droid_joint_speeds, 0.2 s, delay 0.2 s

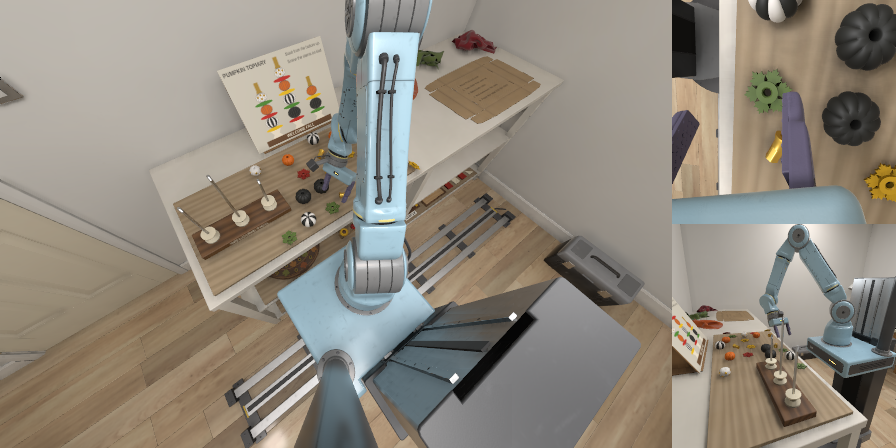R joints 34 33 6 130 14 51 8, 370 -87 108, -15 50 -85, 96 28 0, 68. Torso joints 555. Camera -9 148 702, 37 -27 -89, -58 -81 0

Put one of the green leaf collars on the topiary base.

[0.00, 0.06, 0.01, 0.02, 0.06, -0.08, -0.02, 0.06, 0.000]
